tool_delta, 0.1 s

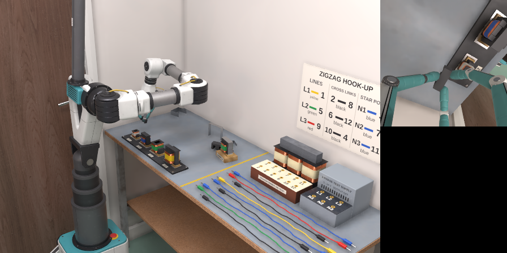R -238 935 2144, -20 98 7, -80 -12 -59, 21, tips 0 -14 201, 16 9 200, -15 10 199. Base. Camera 1837, 0 42 91, 100 0 0

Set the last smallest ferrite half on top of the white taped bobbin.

R517549509495495501485t500508497i499494499m501494499 B500500500
